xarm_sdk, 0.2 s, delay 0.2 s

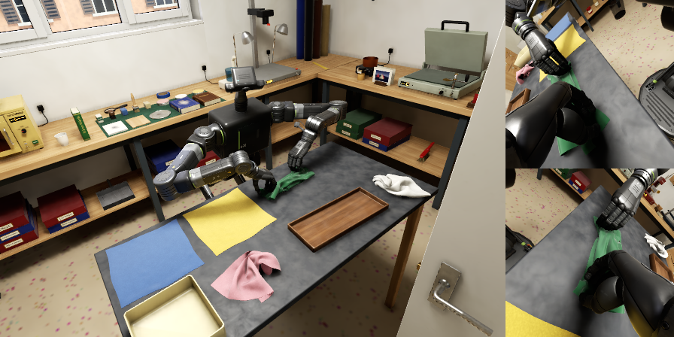R 376 -130 15, 0 0 -100, 1 100 0, 25, tips 15 27 124, 21 67 125, 4 67 125, -13 67 121, -27 69 109. L 344 99 20, 0 -1 -100, 0 100 -1, 22, tips 15 -28 124, 21 -65 126, 4 -65 126, -12 -67 122, -28 -69 109. Base. Camera 1252 -754 823, -70 46 -54, 59 80 -8
right.set_servo_cartesian([375.9, -130.0, 15.2, -179.9, 0.0, 179.5])
right.set_gripper_position(220)
right.move_thumb(14.8, 27.2, 124.4)
right.move_index(21.2, 66.8, 125.1)
right.move_middle(4.2, 67.3, 125.0)
right.move_ring(-12.8, 67.4, 121.1)
right.move_little(-27.1, 68.9, 109.3)
left.set_servo_cartesian([343.6, 99.1, 19.9, -179.6, 0.0, -179.9])
left.set_gripper_position(197)
left.move_thumb(15.3, -27.8, 124.5)
left.move_index(21.1, -64.9, 125.7)
left.move_middle(4.3, -65.0, 125.8)
left.move_ring(-12.4, -67.1, 121.7)
left.move_little(-27.6, -68.8, 109.1)
base.move(0.0, 0.0, 0.0)

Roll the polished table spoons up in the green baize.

right.set_servo_cartesian([375.4, -129.8, 11.6, -179.9, 0.0, 179.5])
right.set_gripper_position(127)
right.move_thumb(14.7, 33.3, 124.5)
right.move_index(21.2, 61.1, 125.2)
right.move_middle(4.2, 61.3, 125.0)
right.move_ring(-12.8, 61.4, 121.2)
right.move_little(-27.3, 61.2, 109.3)
left.set_servo_cartesian([343.6, 99.2, 17.6, -179.8, -0.2, -179.9])
left.set_gripper_position(67)
left.move_thumb(15.4, -34.7, 124.5)
left.move_index(21.2, -54.6, 125.8)
left.move_middle(4.1, -55.8, 125.9)
left.move_ring(-12.4, -60.4, 121.6)
left.move_little(-27.7, -61.1, 109.1)
base.move(-0.1, 0.0, 0.0)
